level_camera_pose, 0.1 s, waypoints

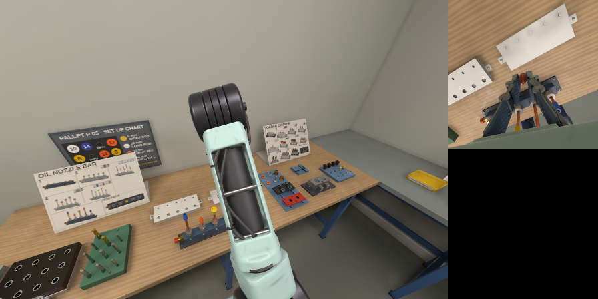R -9 585 558, 0 100 2, 99 0 14, 16. Base. Camera 740, 0 55 83, 100 0 0
R498646389500600502599500514016 B500500500

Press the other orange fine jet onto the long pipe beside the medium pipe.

R500634369500600500599500514000
